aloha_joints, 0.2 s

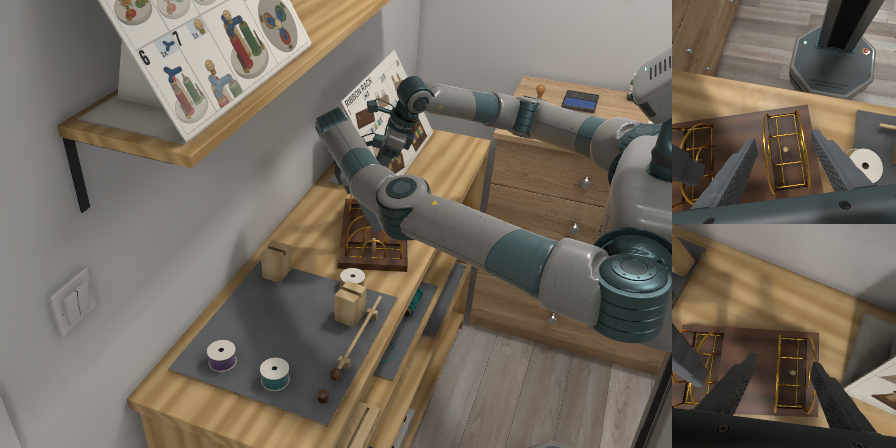R joints 66 48 -55 102 -113 91 30, 694 -310 954, 34 9 -94, 26 -97 0, 76. L joints 85 -15 -77 34 -83 103 -109, 628 -168 943, -39 -13 -91, -34 94 1, 76. Torso joints 686. Base. Camera 159 1148 1894, 33 -75 -57, -91 -40 0
[1.476, -0.268, -1.343, 0.586, -1.442, 1.792, -1.904, 0.59, 1.157, 0.844, -0.958, 1.775, -1.977, 1.592, 0.516, 0.60, 0.686, 0.000, 0.000, 0.000]

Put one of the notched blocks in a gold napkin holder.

[1.526, -0.239, -1.319, 0.610, -1.417, 1.828, -1.861, 0.59, 1.156, 0.843, -0.958, 1.778, -1.980, 1.591, 0.520, 0.60, 0.686, 0.000, 0.000, 0.000]
